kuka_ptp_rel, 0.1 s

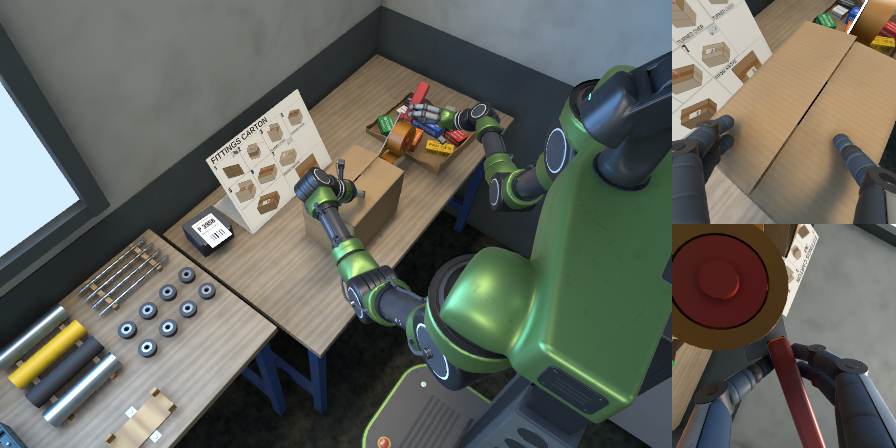R joints 53 22 64 49 -57 -104, 614 -584 263, 93 36 -3, -15 45 88, 16, tips 0 -17 145, 12 14 146, -12 18 147. L joints -28 33 60 49 -86 44, 616 -199 229, 37 -49 -79, -85 -53 -7, 108, tips 0 63 146, 12 -62 146, -12 -63 146. Torso joints 763. Base. Camera 66 544 1368, 35 -46 -82, -79 -61 1

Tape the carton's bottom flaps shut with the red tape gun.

R: PTP_REL {A1 0.06, A2 -0.12, A3 1.50, A4 -0.56, A5 -0.97, A6 1.12}
R: GRIP(1.0)
L: GRIP(93.2)
L: SET_middle({middle_x 0.0, middle_y 1.2, middle_z 0.0})
